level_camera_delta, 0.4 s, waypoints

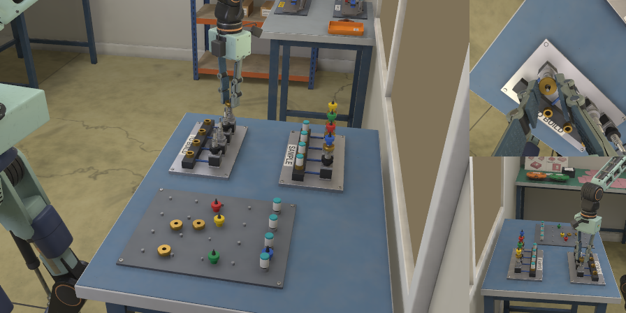R -10 571 1270, 1 100 1, 73 0 -68, 25. Base. Camera 673, 0 51 86, 100 0 0

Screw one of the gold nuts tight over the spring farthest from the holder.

R499502499499550501491 B500500500
